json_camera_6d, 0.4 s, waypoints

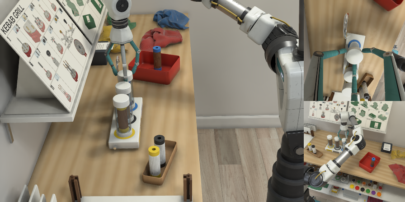R -104 -102 1741, 5 84 54, 92 17 -35, 60, tips 0 -36 199, 31 18 199, -32 18 199. Base. Camera 1042, -5 -84 -54
{"arm": {"position": [-0.104, -0.102, 1.741], "rotation": [0.386, -0.519, 0.763, 0.921, 0.172, -0.350], "gripper": 0.060, "thumb": [0.000, -0.036, 0.199], "index": [0.031, 0.018, 0.199], "middle": [-0.032, 0.018, 0.199]}, "base": [0.000, 0.000, 0.000]}

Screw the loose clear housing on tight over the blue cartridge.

{"arm": {"position": [-0.103, -0.101, 1.741], "rotation": [-0.543, -0.433, 0.719, 0.838, -0.331, 0.434], "gripper": 0.061, "thumb": [0.000, -0.037, 0.199], "index": [0.031, 0.018, 0.199], "middle": [-0.032, 0.019, 0.199]}, "base": [0.000, 0.000, 0.000]}
